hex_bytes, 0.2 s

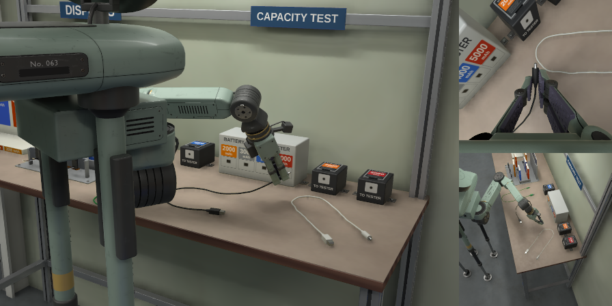R 140 445 1320, 39 85 35, 28 25 -93, 11. Base. Camera 1375, 1 28 96, 100 -2 0

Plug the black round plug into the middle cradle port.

95D8818748799096B6FFE800800800
